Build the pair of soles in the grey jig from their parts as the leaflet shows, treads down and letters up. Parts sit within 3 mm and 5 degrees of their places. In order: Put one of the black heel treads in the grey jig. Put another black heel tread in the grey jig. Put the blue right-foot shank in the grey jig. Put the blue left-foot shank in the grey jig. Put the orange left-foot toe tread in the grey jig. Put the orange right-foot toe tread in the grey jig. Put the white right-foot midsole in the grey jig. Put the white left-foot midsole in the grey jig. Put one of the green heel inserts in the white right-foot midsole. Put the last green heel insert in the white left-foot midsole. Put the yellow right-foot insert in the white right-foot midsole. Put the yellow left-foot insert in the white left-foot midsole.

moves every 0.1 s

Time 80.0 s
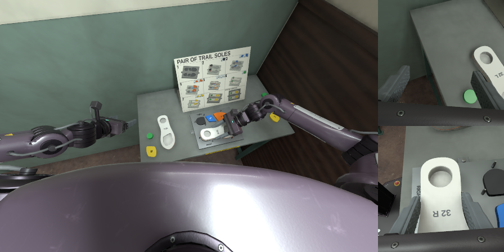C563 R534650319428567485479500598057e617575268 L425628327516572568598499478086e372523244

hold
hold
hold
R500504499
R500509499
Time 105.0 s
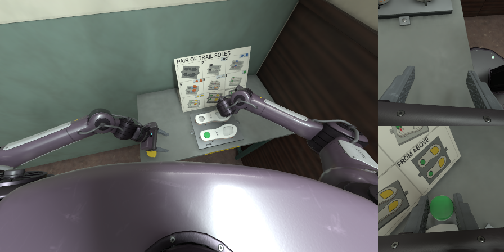C563 R558642361540567563585500447034e604581281 L471645302560580502503500400072e375569256

R452499476500493500500 L467500489500506501500
R452499476500493500500 L467501489500506501500
R452500476500492500500 L469503490500505500500
R452500476501492500500 L473509491500504500500
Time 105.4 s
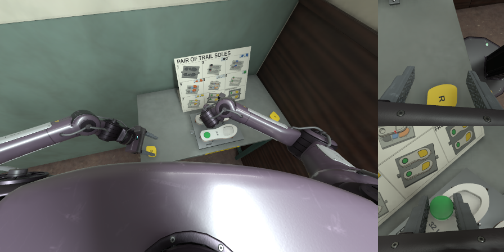C563 R536642351532567567590500457034e595591281 L457646298559580497494500400072e371557251

R453501477501492500500 L479514493500504501500
R459504480500493500500 L489514496
R468506484500495500500 L497513497
R481510489500497501500 L501510499
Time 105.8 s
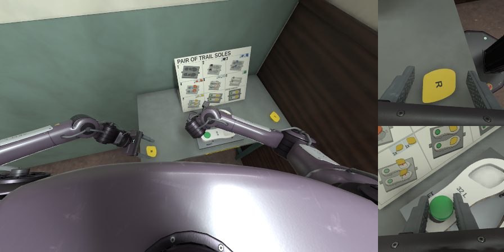C563 R520644343526566570594500465034e586596283 L453653297559581495491500400072e371557251

R491511494 L502506499
R498507497500499500500
L501500499
hold
hold
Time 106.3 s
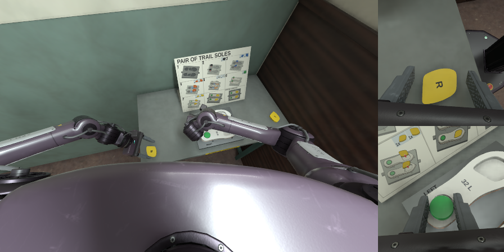C563 R518647342525566571594500467034e584594285 L453654297559581495491500400072e371558251

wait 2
R502500500 L502499499
L503499499
R502500500
hold
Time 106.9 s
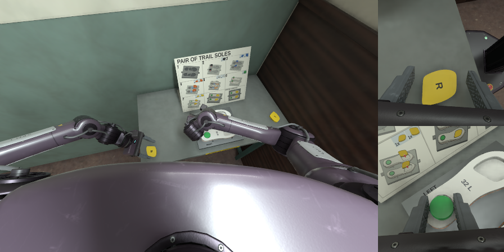C563 R519647343525566570594500467034e585594286 L454654297559581495492500400072e371559251

hold
R502501503 L500507499
R503504507499500500500 L499515499
R503507506 L500515499
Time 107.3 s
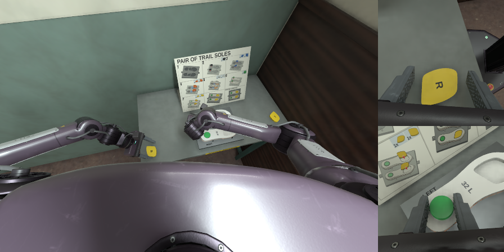C563 R519648345525567570594500466034e584593287 L453657297559581495491500400072e372561252

R502508501 L501512499
R501506499 L501509499
R501505498 L501505499500499500500
hold
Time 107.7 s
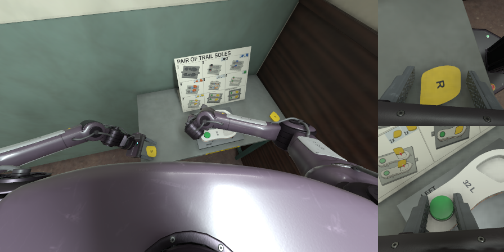C563 R520652345525567570594500467034e584590289 L453661297559581495492500400072e373564252

L500500499
hold
hold
R500499499500501500510 L501499499500500500479
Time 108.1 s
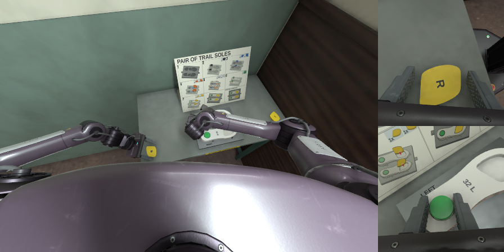C563 R519652345525567570594500466034e584590289 L453662297559581496492500400072e373564252

R500499499500501500509
hold
hold
hold
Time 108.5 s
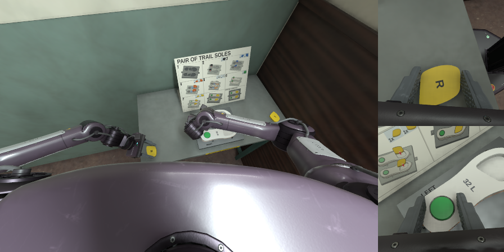C563 R519652345526567570594500466043e584591289 L453661297559581495492500400055e373564252

hold
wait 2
R501494499501500500530 L501494499
R504488499 L501487498
R517484500500501500500 L501479498
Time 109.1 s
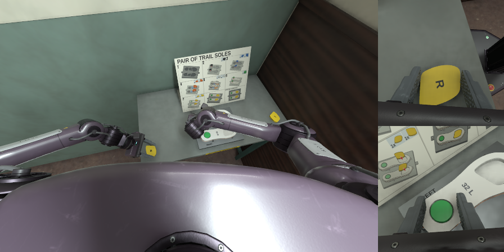C563 R521649345526567570594500466047e585592288 L453658297559581496492500400055e372562251

R533484500499503500500 L503473499
R545489502500505501500 L512468502500496500500
R551495502500505500500 L523468506500491500500
R553498503500506500500 L536479510500484500500
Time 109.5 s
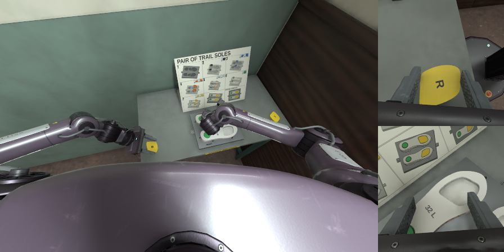C563 R540645346530567567591500459073e597589281 L460645299559581501502500400055e371556251

R553499503500506500500 L547491513500479500500
R553499503500506500500 L552498514500478500500
R553500502499506500500 L552499514500477500500
R553500502499505501500 L552499513500477500500
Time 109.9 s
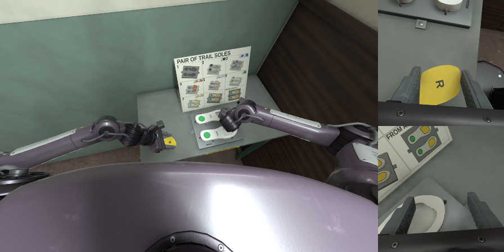C563 R563645348536568564587500451073e611577277 L482644306555581521536499407055e376573256

R553499502500505501500 L551499513501477500500
R553499502500506500500 L550499514501477501500
R552500502499506500500 L550500514500478501500
R552500502499506500500 L550499514500478500500
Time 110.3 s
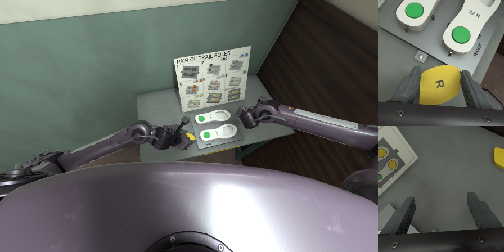C563 R586645349541569560583500444073e621564270 L505644312545581538565499424055e394596264

R552499502500505500500e512481482 L549499514501477500500
R552499502500505500500 L548499513501477500500
R552499502500506500500 L548499512500478500500
R551500502500506500500 L548499513500478500500
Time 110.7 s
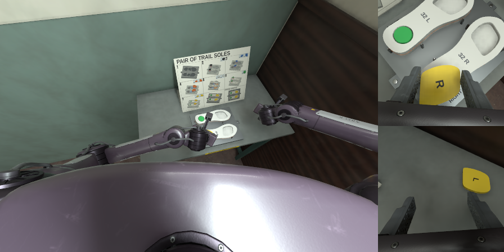C563 R610645351546569556577500437073e626557261 L526644318529581550587499451055e419607274

R551499503500505500500 L547499513501478500500
R550502502500505500500 L547500513501478500500
R546506501500505500500 L546501512500479500500
R530512500500504500500 L540503509500482500500
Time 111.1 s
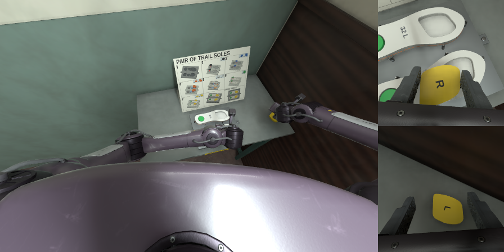C563 R631648352550569552572500431073e627555256 L547645324510581557598500482055e448605285

R513516500 L530507506500486499500
R502514500 L516511504500492499500
R498508499 L505513501
R497503498 L500508500
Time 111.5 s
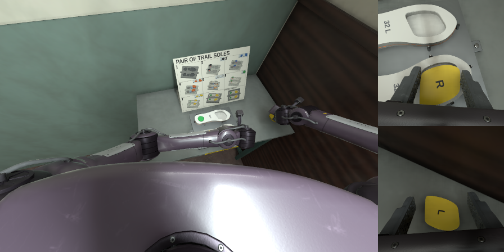C563 R632654352550569552572500430073e626557258 L553650326504581558600500493055e461602285

hold
L499499499500500500500
R500499499
hold
